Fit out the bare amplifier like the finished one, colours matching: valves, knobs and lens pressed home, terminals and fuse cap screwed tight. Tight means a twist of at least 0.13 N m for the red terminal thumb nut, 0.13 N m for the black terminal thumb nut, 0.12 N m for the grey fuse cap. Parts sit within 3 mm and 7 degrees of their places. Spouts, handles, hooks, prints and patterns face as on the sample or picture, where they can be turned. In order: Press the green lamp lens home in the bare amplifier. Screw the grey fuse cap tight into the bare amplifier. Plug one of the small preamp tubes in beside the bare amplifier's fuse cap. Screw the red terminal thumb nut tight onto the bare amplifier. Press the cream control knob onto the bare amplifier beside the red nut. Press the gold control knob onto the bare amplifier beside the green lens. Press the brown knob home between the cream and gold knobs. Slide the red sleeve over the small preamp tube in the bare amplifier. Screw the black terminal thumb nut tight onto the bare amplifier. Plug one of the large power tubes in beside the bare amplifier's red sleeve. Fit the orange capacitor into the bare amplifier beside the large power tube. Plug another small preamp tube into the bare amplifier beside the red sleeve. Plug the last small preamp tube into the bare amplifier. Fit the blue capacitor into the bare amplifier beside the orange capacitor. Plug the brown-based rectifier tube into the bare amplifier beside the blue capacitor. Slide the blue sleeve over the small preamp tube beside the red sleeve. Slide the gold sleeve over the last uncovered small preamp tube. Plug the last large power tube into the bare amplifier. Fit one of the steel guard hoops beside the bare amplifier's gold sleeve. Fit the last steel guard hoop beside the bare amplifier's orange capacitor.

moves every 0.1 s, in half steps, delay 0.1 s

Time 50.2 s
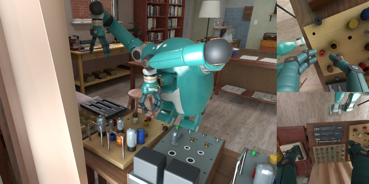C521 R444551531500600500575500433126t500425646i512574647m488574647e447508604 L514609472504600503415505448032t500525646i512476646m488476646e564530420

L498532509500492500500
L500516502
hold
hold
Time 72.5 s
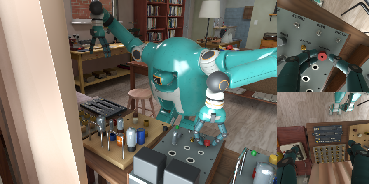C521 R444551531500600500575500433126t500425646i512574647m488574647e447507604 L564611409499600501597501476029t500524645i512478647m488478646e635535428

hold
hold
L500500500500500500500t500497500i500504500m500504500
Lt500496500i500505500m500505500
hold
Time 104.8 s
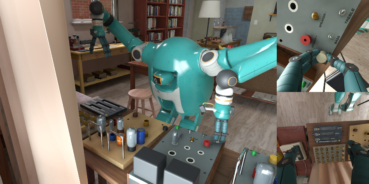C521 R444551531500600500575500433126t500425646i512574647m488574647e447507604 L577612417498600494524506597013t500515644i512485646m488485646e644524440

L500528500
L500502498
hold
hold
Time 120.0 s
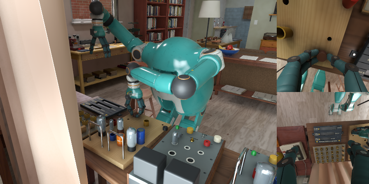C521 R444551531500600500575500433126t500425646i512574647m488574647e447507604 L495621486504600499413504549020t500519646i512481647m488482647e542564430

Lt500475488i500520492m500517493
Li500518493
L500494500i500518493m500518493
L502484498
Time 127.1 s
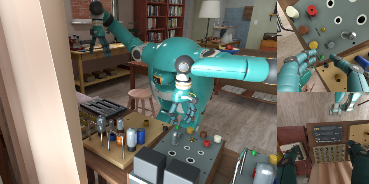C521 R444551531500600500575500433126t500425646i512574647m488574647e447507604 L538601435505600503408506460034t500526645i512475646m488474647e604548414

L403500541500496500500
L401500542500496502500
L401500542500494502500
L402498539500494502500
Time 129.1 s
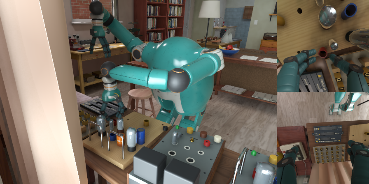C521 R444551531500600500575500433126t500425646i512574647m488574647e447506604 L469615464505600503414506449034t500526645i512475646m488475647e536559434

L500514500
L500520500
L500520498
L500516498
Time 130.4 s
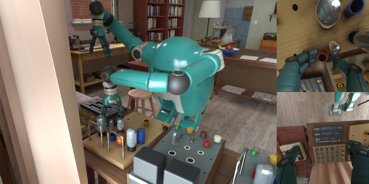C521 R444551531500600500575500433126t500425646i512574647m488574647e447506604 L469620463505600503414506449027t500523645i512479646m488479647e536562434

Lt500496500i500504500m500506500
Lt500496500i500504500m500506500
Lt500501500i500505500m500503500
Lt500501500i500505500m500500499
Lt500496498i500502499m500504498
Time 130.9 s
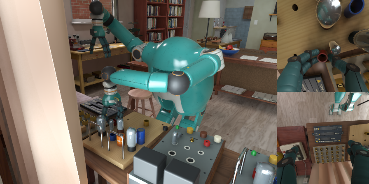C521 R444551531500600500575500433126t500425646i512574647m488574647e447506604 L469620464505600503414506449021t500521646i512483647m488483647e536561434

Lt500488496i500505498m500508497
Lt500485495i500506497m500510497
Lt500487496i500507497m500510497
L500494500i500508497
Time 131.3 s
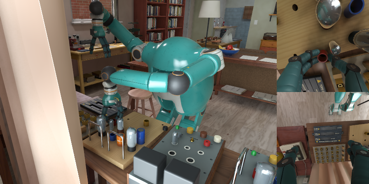C521 R444551531500600500575500433126t500425646i512574647m488574647e447506604 L469620463505600503414506449018t500519645i512484646m488484647e536562434

L500484500m500511496
L500464500i500509497m500512496
L500442500t500488496
L510428492500496500500
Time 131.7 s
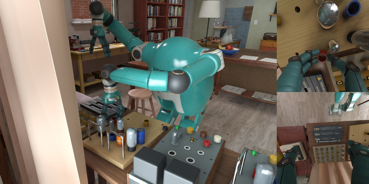C521 R444551531500600500575500433126t500425646i512574647m488574647e447506604 L469614463505600503414506449017t500519645i512484646m488484647e536557433

L532428477500490500500t500487495
L553440460500488500500t500486495
L568462446500484500500t500485494i500510496m500513495
L575480441500482500500
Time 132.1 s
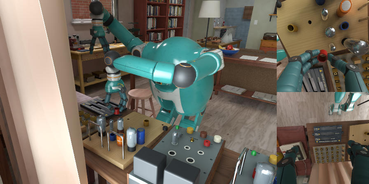C521 R444551531500600500575500433126t500425646i512574647m488574647e447506604 L476601459504600503417505444017t500519645i512484646m488484647e542552428

L577490440502482498500
L577490440502482498500t500485494m500514495
L579492438500482498500t500484494i500511496
L579492438500482500500
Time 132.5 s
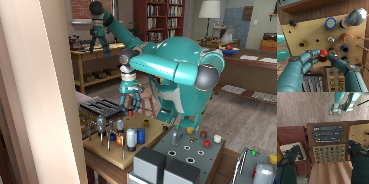C521 R444551531500600500575500433126t500425646i512574647m488574647e447507604 L494597444504600504427506432017t500518645i512484646m488485647e565551417

L577492438500482500500
L577492438500482498500
L579492438500482498500
L579492440500482498500
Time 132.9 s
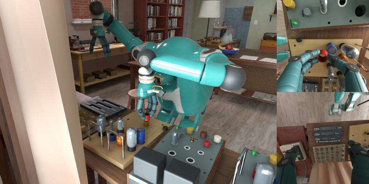C521 R444551531500600500575500433126t500425646i512574647m488574647e447507604 L509596432503600504436505424017t500518645i512484646m488484647e580549413

L577490440502482500500
L574494443502484500500
L566498447500486498500
L549502461500490498500
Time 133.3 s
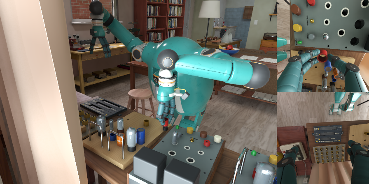C521 R444551531500600500575500433126t500425646i512574647m488574647e447507604 L526594418503600506447506416017t500518645i512484646m488484647e599547413

L528508478500492500500
L512510489
L503506495
hold
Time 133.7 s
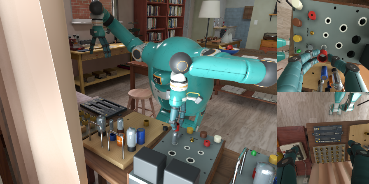C521 R444551531500600500575500433126t500425646i512574647m488574647e447507604 L534596413503600506452506413017t500518645i512484646m488484647e606546415

hold
hold
L500506502
L500514502500500502500
L500522500
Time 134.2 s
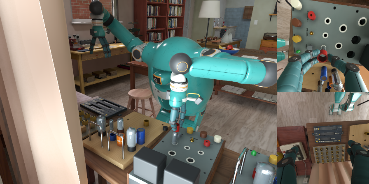C521 R444551531500600500575500433126t500425646i512574647m488574647e447506604 L534596412503600506452506413017t500518645i512484646m488484647e606546415

L500526500500500502500
L500528500
L502528500
L500528500e500502500
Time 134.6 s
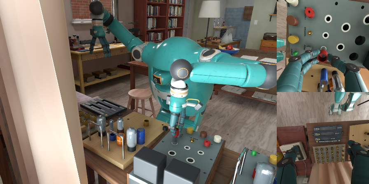C521 R444551531500600500575500433126t500425646i512574647m488574647e447506604 L534602413501600506452506413017t500518645i512484646m488484647e608548415

L500528500
L500524500
L500524500
L500518500
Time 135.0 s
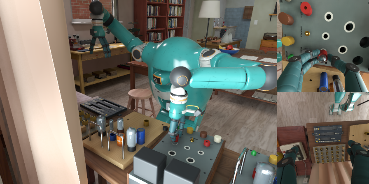C521 R444551531500600500575500433126t500425646i512574647m488574647e447507604 L534608413501600506452506413017t500518645i512484646m488484647e608550415

L500510500
L500504500
hold
hold
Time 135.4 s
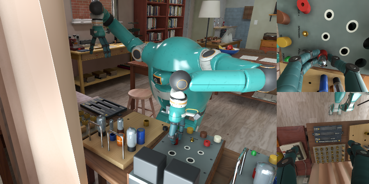C521 R444551531500600500575500433126t500425646i512574647m488574647e447507604 L534610413501600506452506413017t500518645i512484646m488484647e608550415

L500500500t500488495i500508497m500511495
L500502500t500496499i500503499m500504499
Lt500501500i500499500m500499500
Lt500502500i500498500m500498500
Lt500503500i500497500m500497500
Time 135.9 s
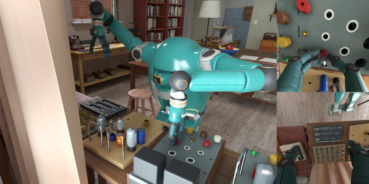C521 R444551531500600500575500433126t500425646i512574647m488574647e447507604 L534611413501600506452506413020t500520645i512483646m488483647e608550415

L500500500t500504500i500496500m500496500
L500490500t500505500i500494500m500493500
L500476500t500503500
L500456500m500497500
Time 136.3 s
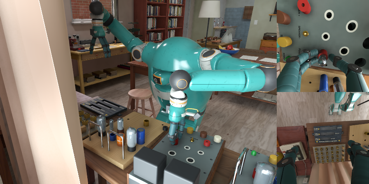C521 R444551531500600500575500433126t500425646i512574647m488574647e447507604 L534609413501600506452506413029t500524645i512479646m488478647e608550415

L499440504m500499500
L498438527500494500500
L495450554500490500500
L494482575500486498500
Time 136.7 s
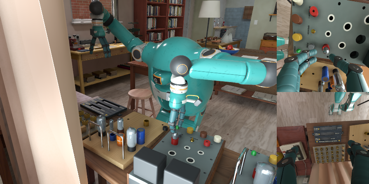C521 R444551531500600500575500433126t500425646i512574647m488574647e447507604 L533597417501600506454506411032t500525645i512476646m488476647e608546415

L494514585500484498500
L490532588500484500500
L492538586500484500500
L493544583500486500500
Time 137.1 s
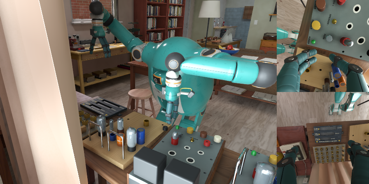C521 R444551531500600500575500433126t500425646i512574647m488574647e447507604 L532600435501600505465505407032t500525645i512476646m488476647e605547414

L494552577500486498500e464524493
L493556561500488498500
L495556542500492500500
L499544523502494502500
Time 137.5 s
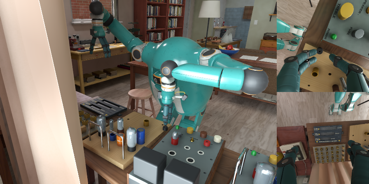C521 R444551531500600500575500433126t500425646i512574647m488574647e447507604 L531611450502600504474504404032t500525645i512476646m488476647e597552413

L500528508
L500514502500500500500
hold
hold
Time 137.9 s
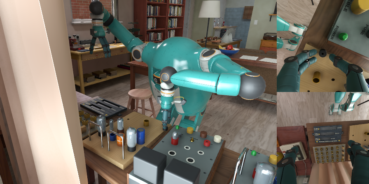C521 R444551531500600500575500433126t500425646i512574647m488574647e447507604 L531617452501600505475505403032t500525645i512476646m488476647e595557413

hold
L500506498
L498512498
L498516500
L500518500
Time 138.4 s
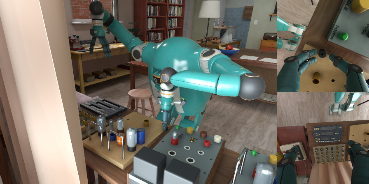C521 R444551531500600500575500433126t500425646i512574647m488574647e447507604 L531618452501600505475505403032t500525645i512476646m488476647e595557413

L500514500
L500508500
L500504500
hold
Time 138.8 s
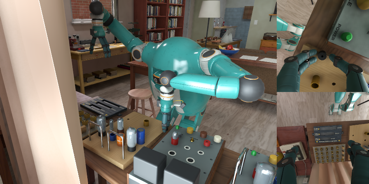C521 R444551531500600500575500433126t500425646i512574647m488574647e447507604 L531621452501600505475505403032t500525645i512476646m488476647e595559413

hold
Lt500496500i500503500m500505500
Lt500495500i500504500
Lt500495500m500505500
Lt500495500i500504500m500505500
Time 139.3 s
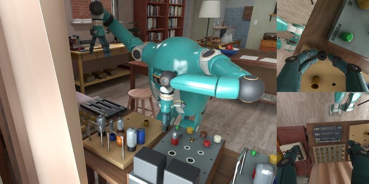C521 R444551531500600500575500433126t500425646i512574647m488574647e447507604 L531621452501600505475505403025t500522645i512479646m488480647e595559413

Lt500495500i500504500m500505500
Lt500495500i500504500m500505500
Lt500495500i500504500m500506500
Lt500501500i500504501m500501500
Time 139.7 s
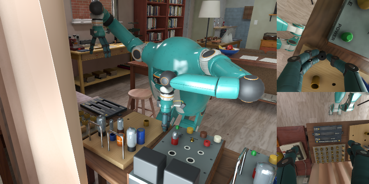C521 R444551531500600500575500433126t500425646i512574647m488574647e447507604 L530621452501600505475505403017t500517646i512483646m488484647e595559413

Lt500493497i500504498m500506497
Lt500480490i500514494m500516493
Lt500468482i500522489m500524488
Lt500467480i500524488m500525487
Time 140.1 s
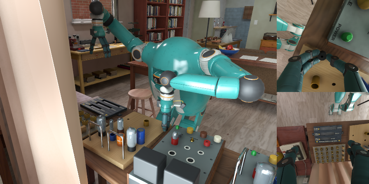C521 R444551531500600500575500433126t500425646i512574647m488574647e447507604 L531621452501600505475505403012t500515645i512484646m488486646e595559413

L500498500500498500500t500469482m500525488
L500490500500496500500i500525488
L502476498500494500500
L506452490500484500500m500523489
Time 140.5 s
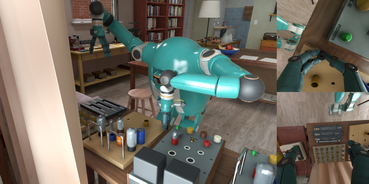C521 R444551531500600500575500433126t500425646i512574647m488574647e447507604 L531620452501600505477505403011t500514644i512484646m488488646e595559413

L512434481500472500500
L526432460500456500500
L538442439502440500500
L546464427502430500500e584450521
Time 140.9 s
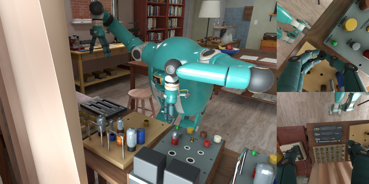C521 R444551531500600500575500433126t500425646i512574647m488574647e447507604 L535606445500600505504505400011t500514644i512484646m488488646e602551413

L551484422500426500500
L551496422500426500500
L549504422500428500500
L544508429500434498500i500526487m500522489
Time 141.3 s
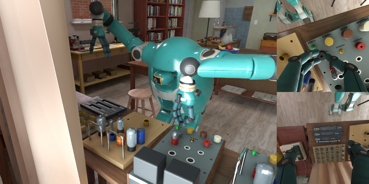C521 R444551531500600500575500433126t500425646i512574647m488574647e447507604 L546603426497600505561505421011t500514644i512484646m488488646e623541420

L538510439500444498500
L526512460498462500500
L514514479498480500500
L505510493500492500500
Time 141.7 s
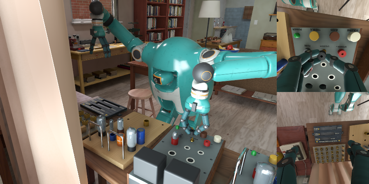C521 R444551531500600500575500433126t500425646i512574647m488574647e447507604 L552605417497600503582505443011t500514644i512484646m488488646e628539423

L502504498
hold
hold
hold
L500502500502500502500
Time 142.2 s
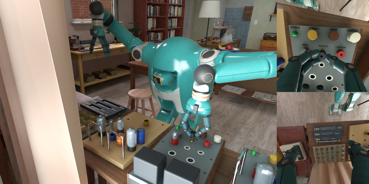C521 R444551531500600500575500433126t500425646i512574647m488574647e447507604 L552606416497600504583505444011t500514644i512484646m488488646e628539423

L500504498504500501500
L500508498504500501500
L500510500
L500510502
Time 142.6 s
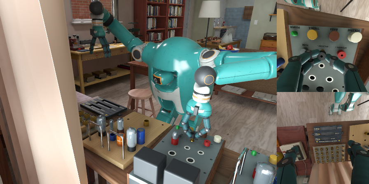C521 R444551531500600500575500433126t500425646i512574647m488574647e447507604 L552608416496600506583507445011t500514644i512484646m488488646e628539423

L500510500
L500512500
L500512500t500471483i500527486m500522490
L500512500
